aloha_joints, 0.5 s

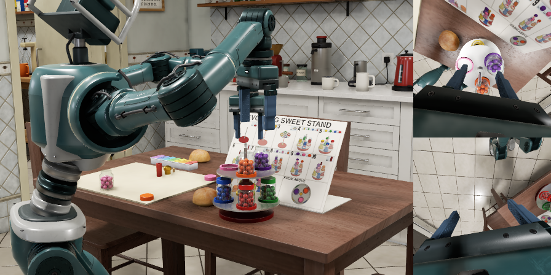R joints 132 76 -100 113 -67 114 -139, 339 -362 370, -1 0 -100, 0 100 0, 110. L joints 101 24 -97 73 100 -90 -86, 552 123 242, 1 0 -100, 70 -71 1, 64. Torso joints 364. Base. Camera -233 -1522 575, 36 92 -18, 93 -37 -2
[1.766, 0.417, -1.696, 1.279, 1.746, -1.567, -1.509, 0.58, 2.307, 1.325, -1.753, 1.966, -1.174, 1.992, -2.432, 1.00, 0.364, 0.000, 0.000, 0.000]

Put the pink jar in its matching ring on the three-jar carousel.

[1.800, 0.804, -1.714, 1.726, 1.726, -1.563, -1.377, 0.58, 2.306, 1.326, -1.754, 1.967, -1.175, 1.991, -2.432, 1.00, 0.365, 0.000, 0.000, 0.000]
